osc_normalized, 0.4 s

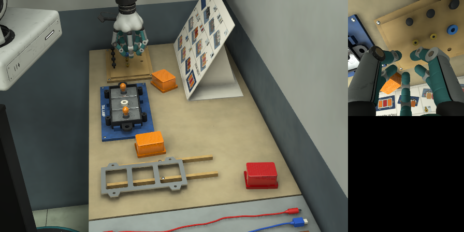R 257 520 96, 0 -1 -100, 79 62 0, 37, tips 0 -27 147, 25 -8 146, 15 21 147, -16 21 147, -25 -8 147. Base. Camera 802 -985 901, -21 80 -57, 97 23 -3

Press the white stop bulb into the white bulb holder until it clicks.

[-0.077, 0.564, -0.043, 0.006, -0.007, 0.137, 0.54, 0.000, 0.000, 0.000, 0.000, 0.000, 0.000, 0.000, 0.000, 0.000, 0.000, 0.000, 0.000, 0.000, 0.000, 0.000, 0.000, 0.000, 0.000]
